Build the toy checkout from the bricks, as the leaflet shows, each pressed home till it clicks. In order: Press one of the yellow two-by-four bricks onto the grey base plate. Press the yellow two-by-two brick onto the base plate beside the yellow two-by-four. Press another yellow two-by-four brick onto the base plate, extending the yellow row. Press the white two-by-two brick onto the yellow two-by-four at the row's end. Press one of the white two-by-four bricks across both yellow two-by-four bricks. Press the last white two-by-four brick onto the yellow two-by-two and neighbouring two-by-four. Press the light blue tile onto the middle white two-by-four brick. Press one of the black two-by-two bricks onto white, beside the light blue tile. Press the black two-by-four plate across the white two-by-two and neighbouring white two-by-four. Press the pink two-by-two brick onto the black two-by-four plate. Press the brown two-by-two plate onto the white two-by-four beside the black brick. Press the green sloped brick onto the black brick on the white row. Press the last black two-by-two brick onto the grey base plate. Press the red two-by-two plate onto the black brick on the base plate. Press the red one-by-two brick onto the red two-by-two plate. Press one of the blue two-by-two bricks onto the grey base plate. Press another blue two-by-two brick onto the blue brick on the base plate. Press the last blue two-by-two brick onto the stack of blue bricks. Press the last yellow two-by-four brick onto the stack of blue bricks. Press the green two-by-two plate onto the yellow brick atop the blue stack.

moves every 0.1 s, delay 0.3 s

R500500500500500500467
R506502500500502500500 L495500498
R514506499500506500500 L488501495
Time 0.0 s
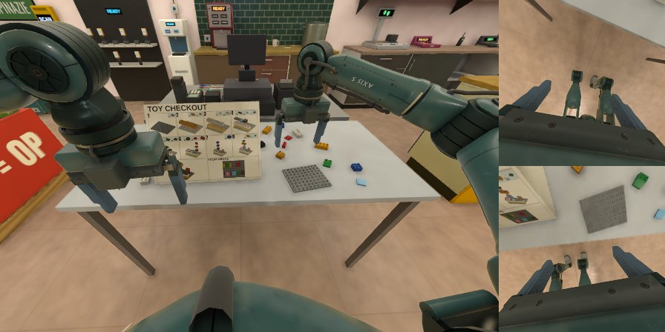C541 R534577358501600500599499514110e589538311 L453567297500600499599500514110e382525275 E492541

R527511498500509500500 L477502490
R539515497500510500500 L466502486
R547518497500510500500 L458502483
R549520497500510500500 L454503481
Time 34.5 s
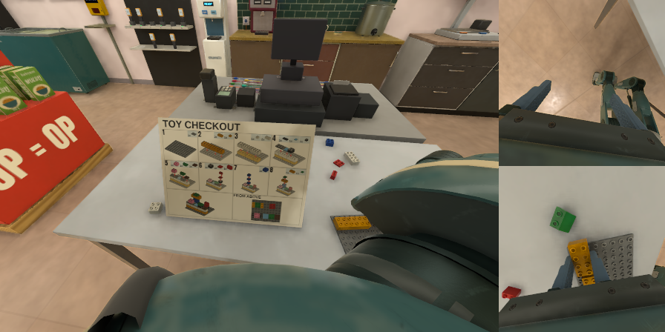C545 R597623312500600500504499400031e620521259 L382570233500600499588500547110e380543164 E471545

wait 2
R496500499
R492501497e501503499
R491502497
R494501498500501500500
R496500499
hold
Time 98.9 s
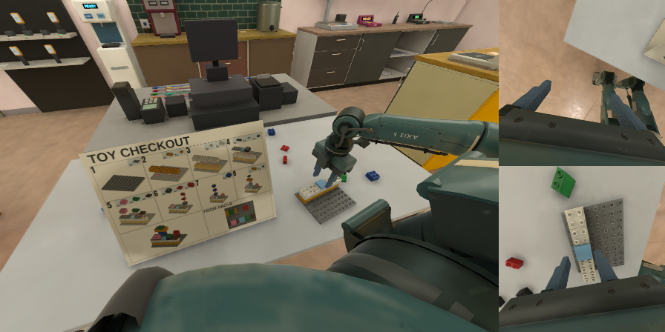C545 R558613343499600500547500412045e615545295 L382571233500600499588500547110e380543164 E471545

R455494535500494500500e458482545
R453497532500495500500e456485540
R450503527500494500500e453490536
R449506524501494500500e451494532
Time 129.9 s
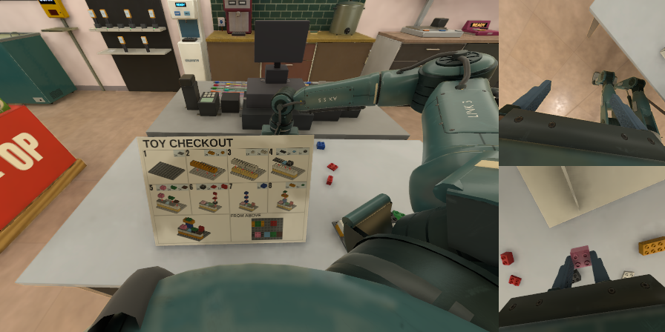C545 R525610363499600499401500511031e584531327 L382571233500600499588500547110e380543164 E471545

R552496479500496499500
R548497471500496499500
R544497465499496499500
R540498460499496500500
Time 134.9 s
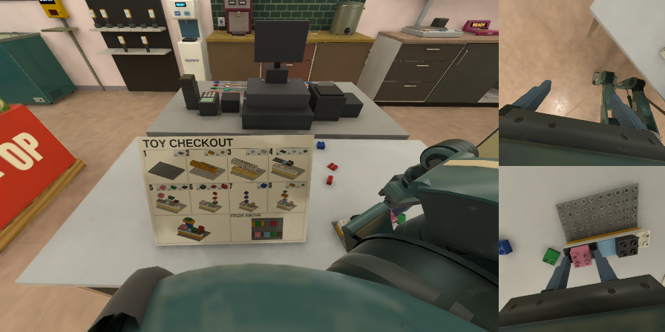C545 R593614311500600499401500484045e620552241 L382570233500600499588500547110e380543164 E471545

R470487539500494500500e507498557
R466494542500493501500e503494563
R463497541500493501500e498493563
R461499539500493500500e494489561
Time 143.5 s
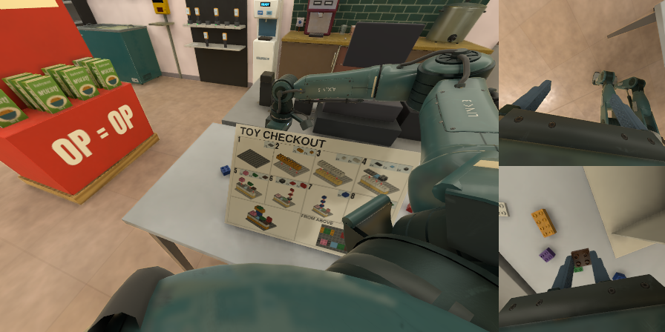C545 R523602369499600500455500411031e583530328 L382571233500600499588500547110e380543164 E471545

hold
hold
hold
B500500499
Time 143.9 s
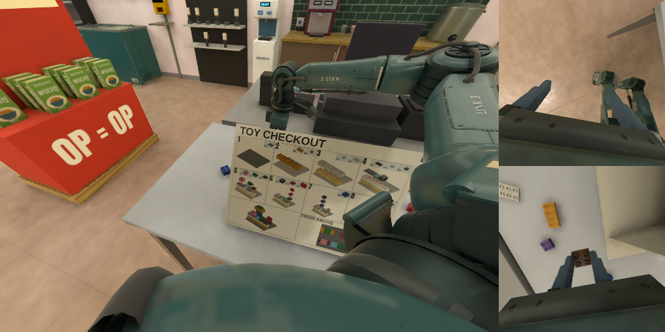C545 R523597369500600499471499404031e583528327 L382570233500600499588500547110e380543164 E471545

B501500491
B504500477
B507501460
B510501446
B512501435
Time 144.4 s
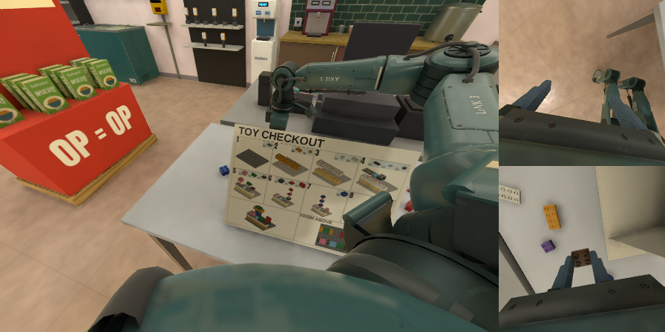C545 R523597369500600499471499404031e582528328 L382571233500600499588500547110e380543163 E471545

B513501430
B513502428
B512502432
B510501440
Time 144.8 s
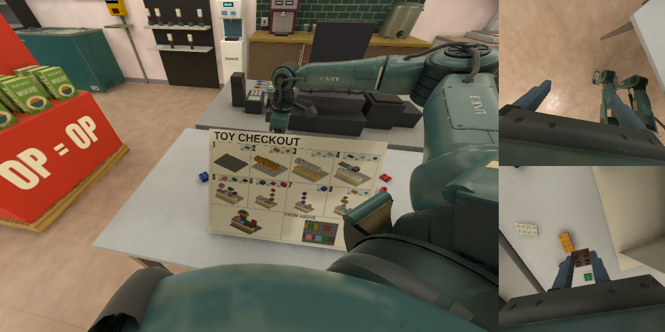C545 R523597369500600499471499404031e581528329 L382571233500600499588500547110e382543160 E471545

B508501451
B506501466
B503500483
B502500490
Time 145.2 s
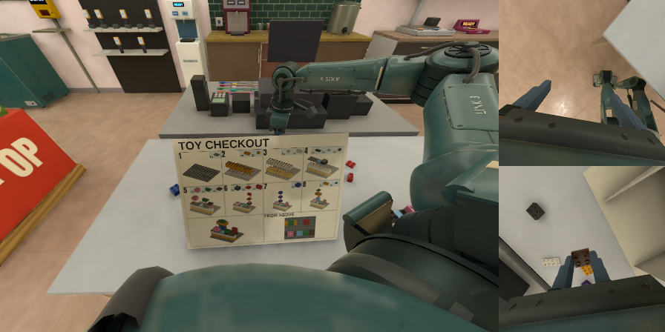C545 R523597369500600499471499404031e581528328 L382571233500600499588500547110e381543161 E471545

B504501482
R501500500 B509503466
B513504450
B516504438
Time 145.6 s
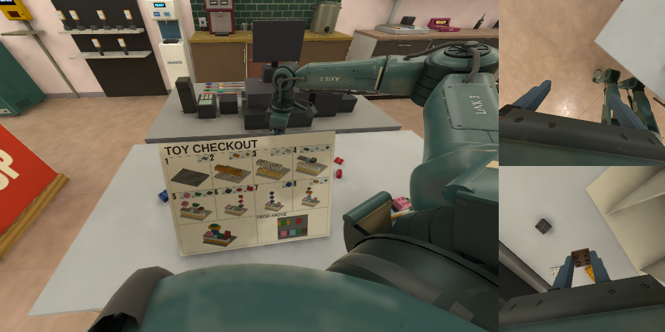C545 R523597369500600499471499404031e582528328 L382570233500600499588500547110e380543163 E471545

B517504430
B518505428
B517505430
B515504437
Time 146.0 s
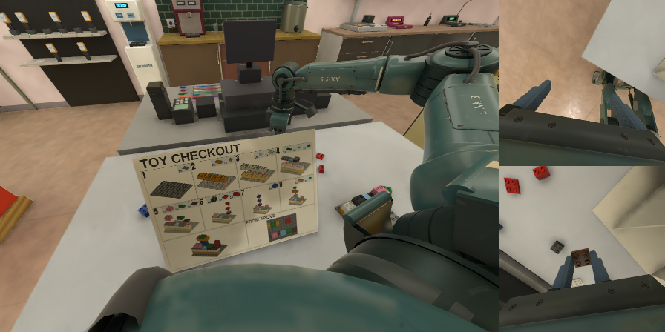C545 R523597369500600499471499404031e581529329 L382571233500600499588500547110e382543160 E471545

B513503447
B510502461
B505502478
hold
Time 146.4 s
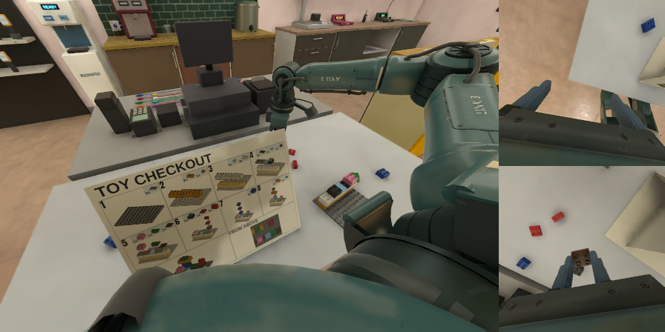C545 R523597369500600499471499404031e582529328 L382571233500600499588500547110e381543161 E471545

hold
hold
hold
hold
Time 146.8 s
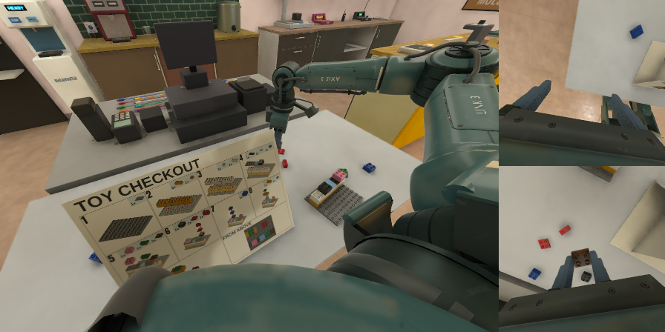C545 R523597369500600499471499404031e583529327 L382571233500600499588500547110e380543164 E471545

hold
R508503496500492500500
R517506492500485500500
R528510487500481500500
R534512481500481500500
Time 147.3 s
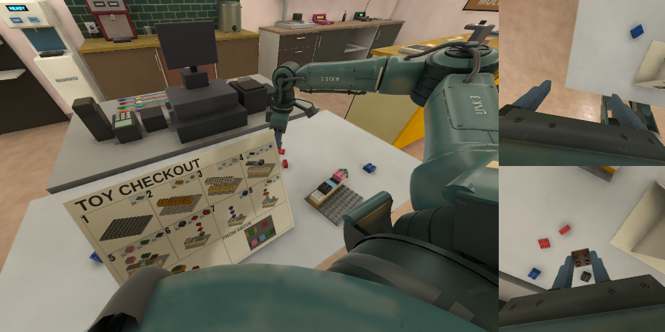C545 R523597369500600499471499404031e583529327 L382571233500600499588500547110e380543164 E471545

R536513475500481500500
R534513472500481500500
R529512468500481499500
R524511463500482499500
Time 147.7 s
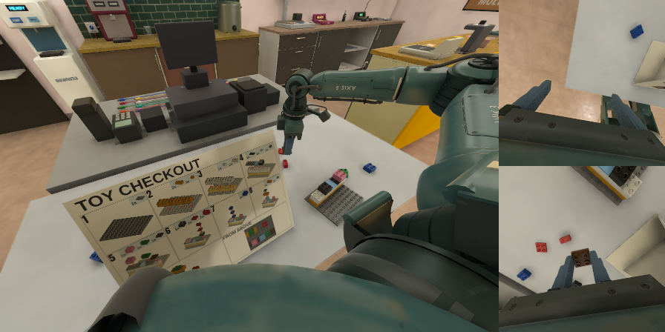C545 R533601363500600499495499400031e593532321 L382571233500600499588500547110e380543164 E471545

R518509459500481500500
R513508458500481500500
R510509459499481499500
R509512462499482499500
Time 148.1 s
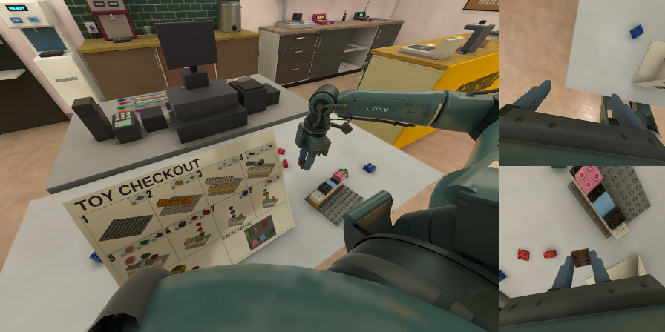C545 R545605350500600500523500403031e606539309 L382570233500600499588500547110e380543164 E471545

R508515472499482500500
R508517482500482500500e507509483
R506515493500488500500
R504511499500495500500
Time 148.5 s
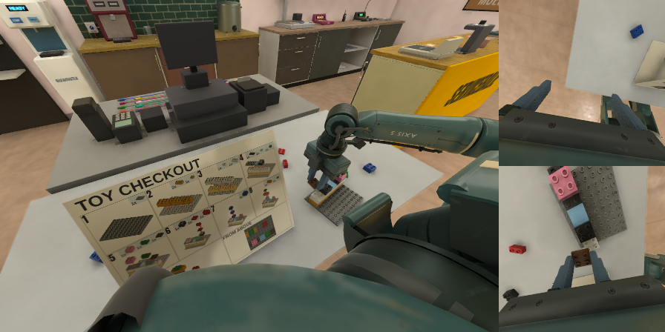C545 R550609333500600500548500413031e614545297 L382571233500600499588500547110e380543164 E471545

R502507501
hold
hold
hold
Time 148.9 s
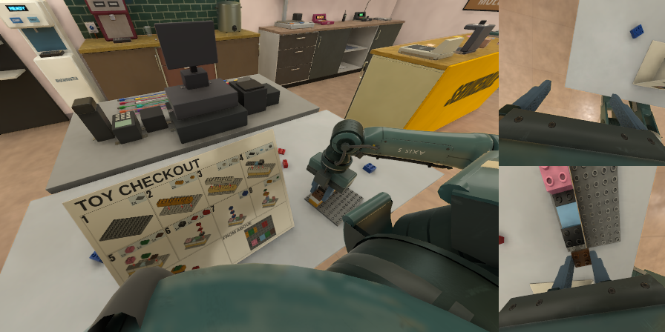C545 R552615328500600500563500423031e616547292 L382570233500600499588500547110e380543164 E471545

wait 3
R501499503
R502499506500501500500
R502499506
R501500504500501500500
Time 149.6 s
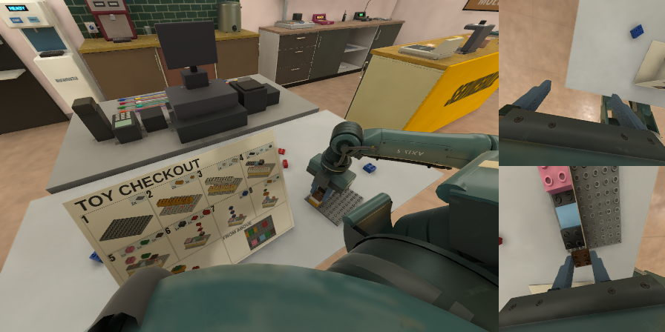C545 R552616328500600500563500422031e616547292 L382571233500600499588500547110e380543164 E471545

hold
hold
hold
hold
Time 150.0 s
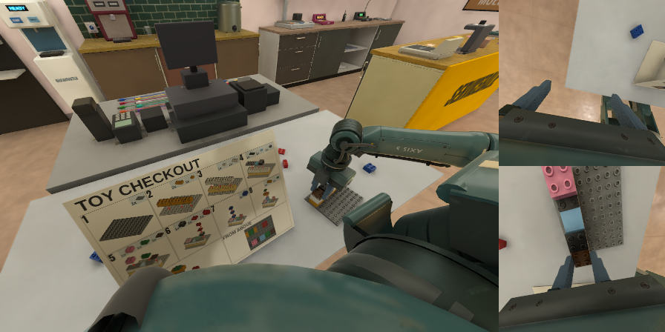C545 R553616330500600500562500422031e616547293 L382571233500600499588500547110e380543164 E471545

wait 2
R502503501
R504506502
R502510501
R500513500
R499515500
R500517500
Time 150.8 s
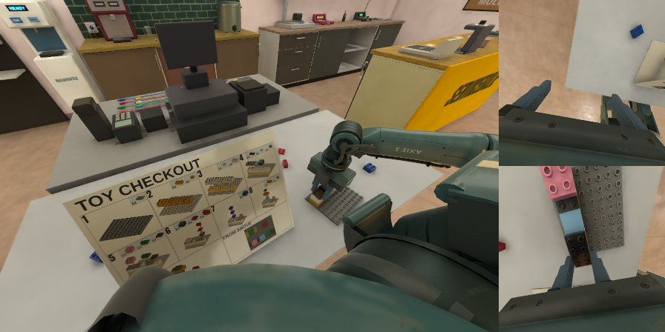C545 R554617331500600500562500422031e616547293 L382571233500600499588500547110e380543164 E471545

R500518500
hold
hold
R500513500
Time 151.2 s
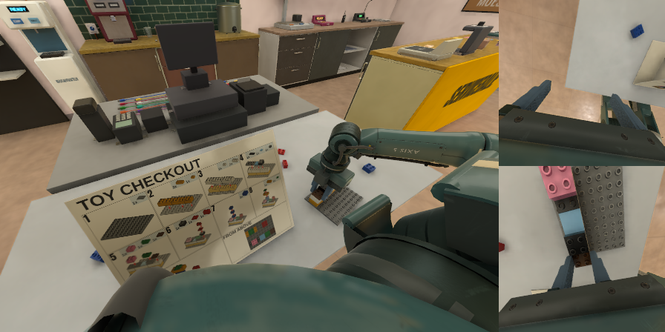C545 R554618332500600500562500422031e616547294 L382571233500600500588500547110e380543165 E471545

R500508500
R500504500
R499502500499500501514
R499501500
hold
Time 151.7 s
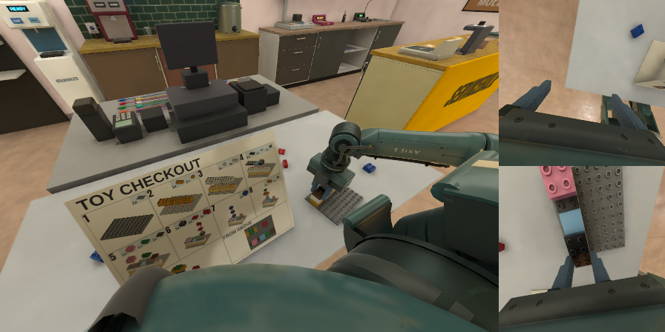C545 R554618331501600500562500422031e616547294 L382571233500600499588500547110e380543164 E471545

hold
R500498500
R500490500
R501481501
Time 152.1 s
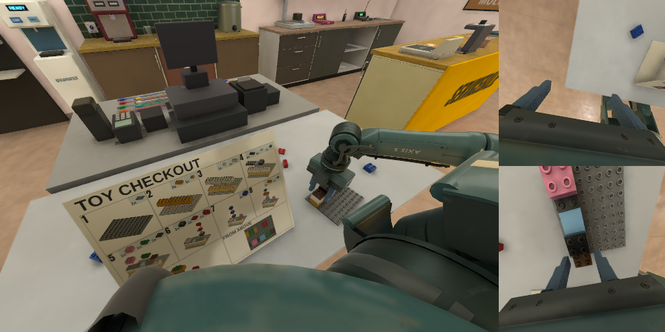C545 R553618331500600499562499422045e616547293 L382570233500600499588500547110e380543164 E471545

R505473504501496500500
R511471509500491500500
R519478518500486500500
R527488525500483500500
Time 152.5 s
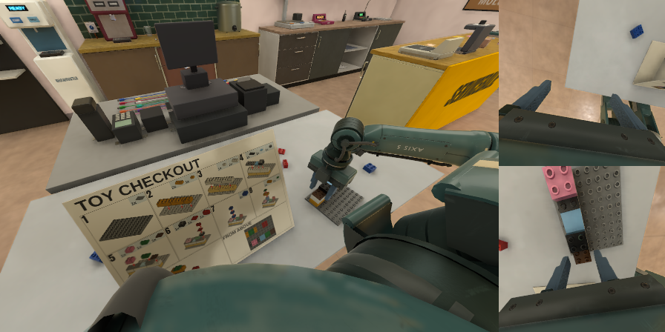C545 R554614331500600499562499422045e616547292 L382570233500600499588500547110e380543164 E471545

R531495528500482500500
R532498528500481500500
R531500529500481499500
R531501529500481499500
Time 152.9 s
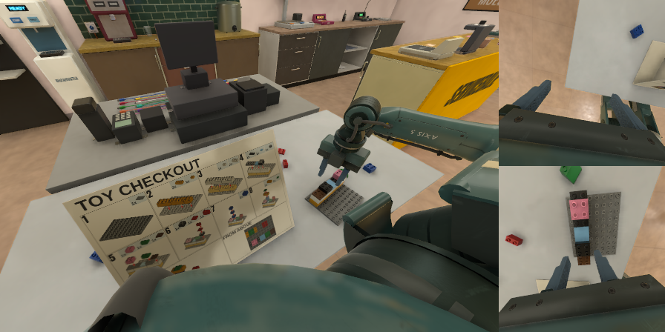C545 R561605338500600500575500434045e618548289 L382570233500600499588500547110e380543164 E471545

R531503529500481500500
R531504528501480500500
R530508528501480499500
R529512526501481499500
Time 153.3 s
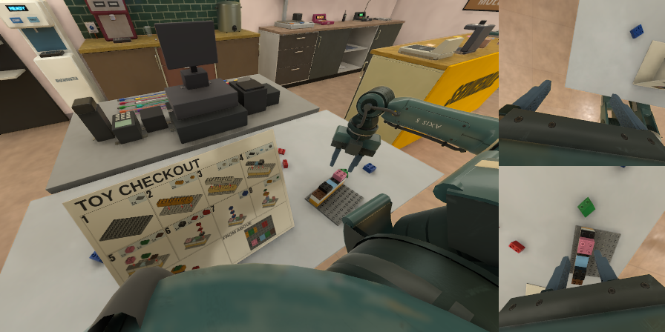C545 R574605350500600499590500457045e617547289 L382570233500600499588500547110e380543164 E471545

R522520520500482500500
R515525513500484500500
R506522507501490499500
R502516502
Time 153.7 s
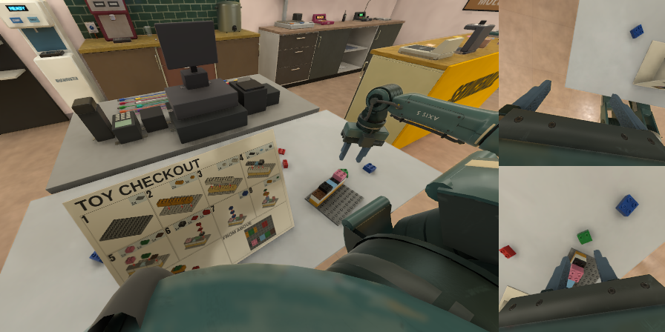C545 R587608361500600499599500483045e616545293 L382570233500600499588500547110e380543164 E471545

R500509500
R500503500500500500500
hold
hold
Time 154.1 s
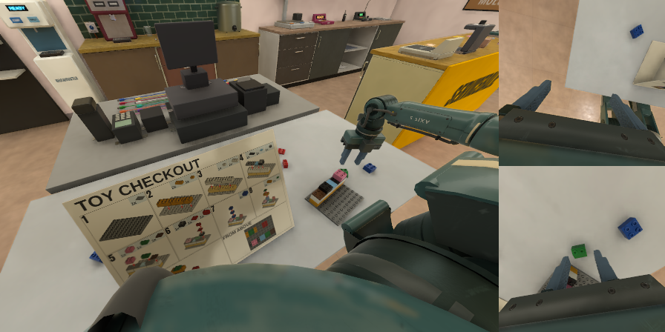C545 R591617365500600499600500498045e614545296 L382570233500600499588500547110e380543164 E471545

hold
R497506497
R494512494500501500500
R495519493
R497521495500501500500
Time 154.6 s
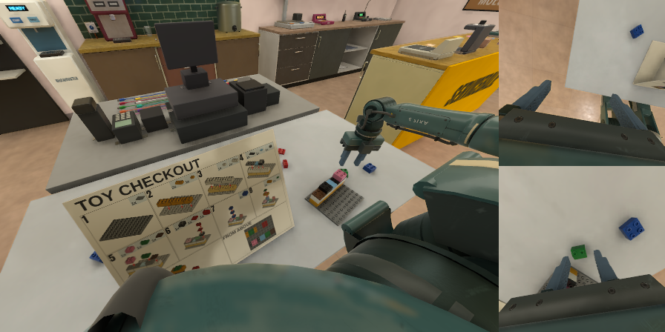C545 R591617365500600499600500498045e614545296 L382570233500600499588500547110e380543164 E471545

R498518498
R499512500
R500506500
hold
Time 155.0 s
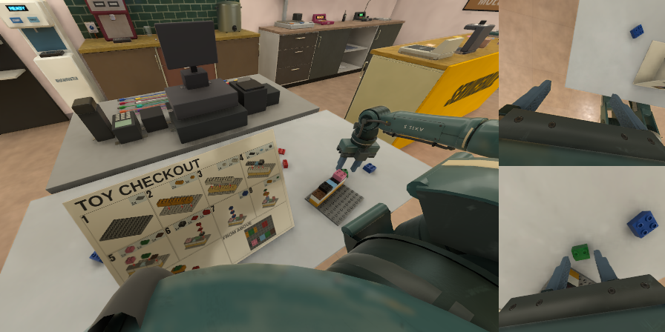C545 R589624362500600499600500497045e614545297 L382570233500600499588500547110e380543164 E471545

hold
R500500501500500500460
R500500501500500500460
R500500500500500500460
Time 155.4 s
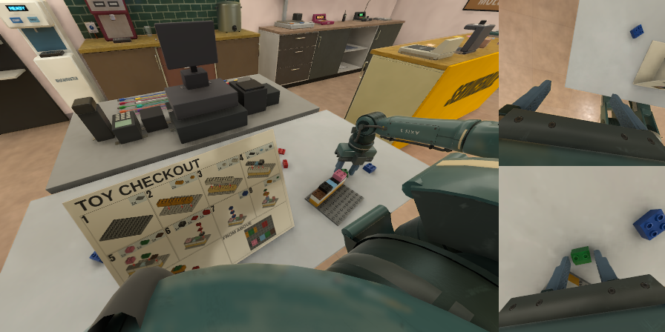C545 R589627362500600499600500497045e614545298 L382570233500600499588500547110e380543164 E471545

hold
hold
hold
R500492500500499500500
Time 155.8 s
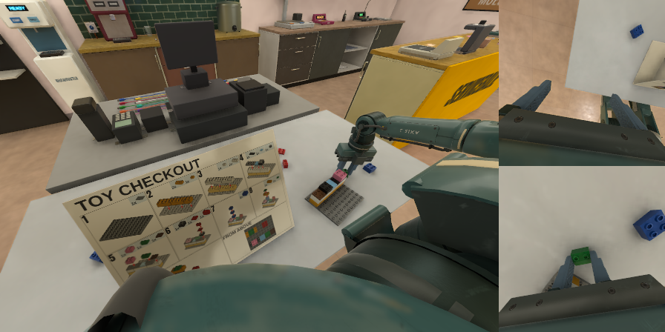C545 R589627362500600499600500497031e613544298 L382571233500600499588500547110e380543164 E471545

R499482499500497500500
R497469498500492500500e504503489
R495460495500487500500e505506488
R488457488500485500500
R481460481499485500500
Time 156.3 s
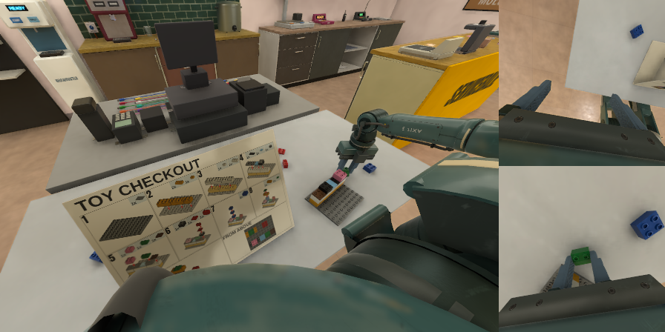C545 R589624362500600499600500499031e614545297 L382570233500600499588500547110e380543164 E471545

R473471474499485500500
R467483469499484500500
R464494467500484500500
R464500467500485500500
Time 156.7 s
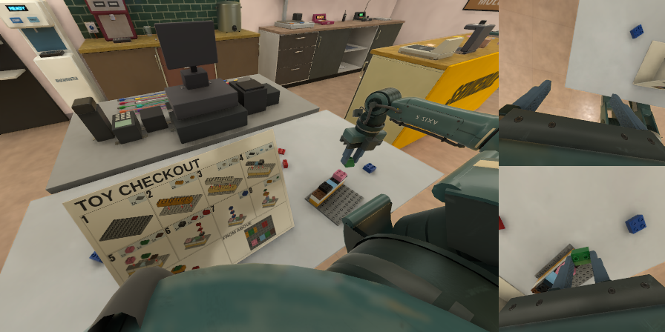C545 R584607358500600500598500519031e617547291 L382570233500600499588500547110e380543164 E471545

R467505470499485501500e500502499
R472508475499484501500e499501502
R480511482499484501500e499501502
R487513487500486500500
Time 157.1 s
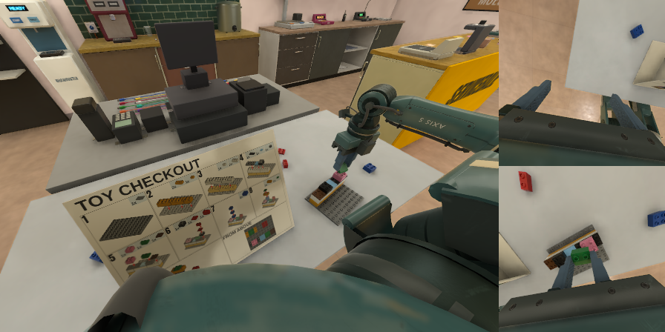C545 R570602345501600500591499540031e618547288 L382571233500600499588500547110e380543164 E471545

R493513494500491500500
R497511498
R499506500
hold
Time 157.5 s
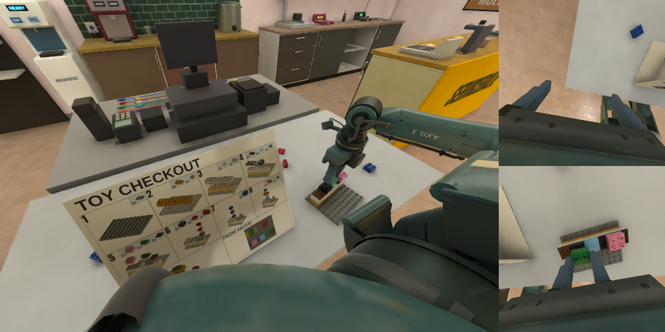C545 R561606336500600500580500560031e618547288 L382570233500600499588500547110e380543164 E471545

hold
hold
hold
hold
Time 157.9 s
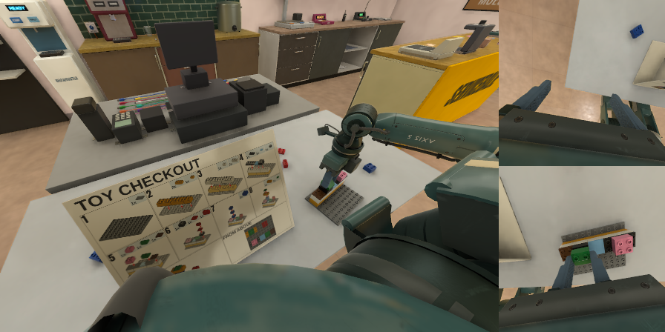C545 R560609336500600499578500562031e617547289 L382570233500600499588500547110e380543164 E471545

R500503501
R500507502
R500511501
R501513500
R501515500
R501518500
R501519500
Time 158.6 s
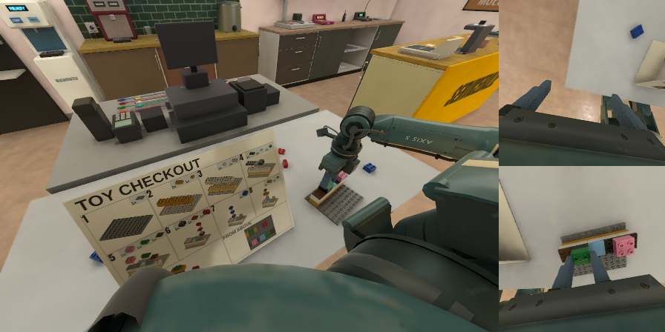C545 R560611336500600499578500562031e617547290 L382570233500600499588500547110e380543164 E471545

hold
hold
R501513500
R501508500
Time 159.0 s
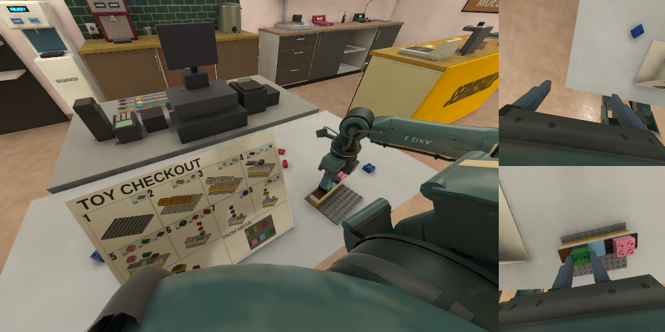C545 R560611337500600500578500562031e617546291 L382571233500600500588500547110e380543165 E471545

R501504500
R500502500500500500514
R500501500
hold
hold
